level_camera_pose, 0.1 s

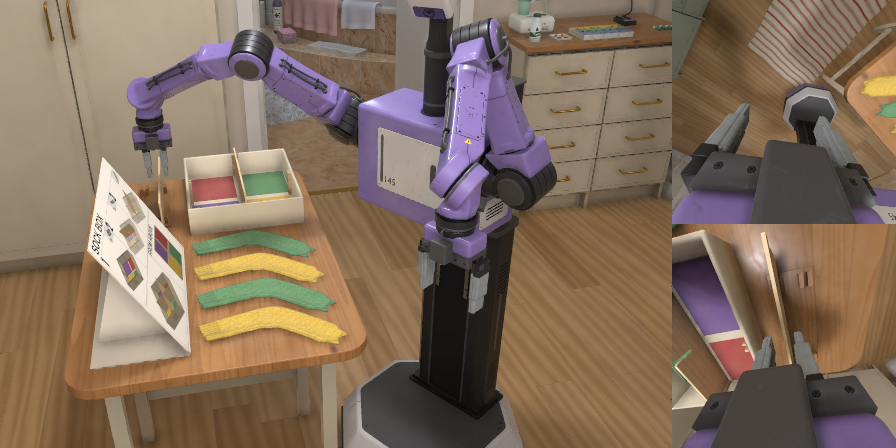R -481 791 1733, 1 100 0, -98 1 -21, 30. L 186 697 1020, 0 100 0, -71 0 71, 94. Base. Camera 917, -1 48 88, 100 1 0
R380698683501600500402501479030 L546674505500600500429500571094 B500500500

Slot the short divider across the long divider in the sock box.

R380699683500600500402500479030
